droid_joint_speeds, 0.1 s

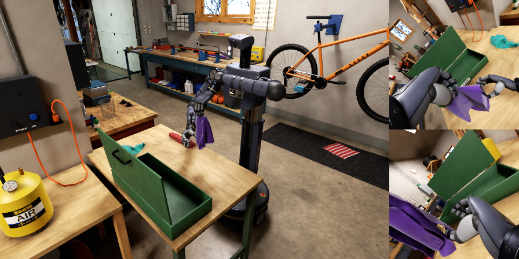R joints 21 31 -50 102 -19 -9 142, 545 13 193, 21 97 -9, 98 -21 1, 46, tips 15 16 125, 21 77 126, 4 77 125, -13 78 122, -28 80 109. L joints 107 36 -90 115 70 -76 68, 522 59 383, 5 -2 -100, -96 26 -6, 0, tips 16 -47 121, 22 -59 125, 4 -56 124, -13 -53 122, -28 -55 109. Torso joints 767. Base. Camera 1371 953 926, -59 -66 -46, -74 68 -2

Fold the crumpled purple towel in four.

[-0.05, -0.04, 0.01, 0.01, -0.04, -0.02, -0.03, 0.62, 0.000, 0.000, 0.000, 0.000, 0.000, 0.000, 0.000, 0.000, 0.000, 0.000, 0.000, 0.000, 0.000, 0.000, 0.000, 0.00, 0.01, 0.00, 0.01, 0.00, 0.00, 0.00, 1.00, 0.000, 0.000, 0.000, 0.000, 0.000, 0.000, 0.000, 0.000, 0.000, 0.000, 0.000, 0.000, 0.000, 0.000, 0.000, 0.000, 0.000, 0.000, 0.00]
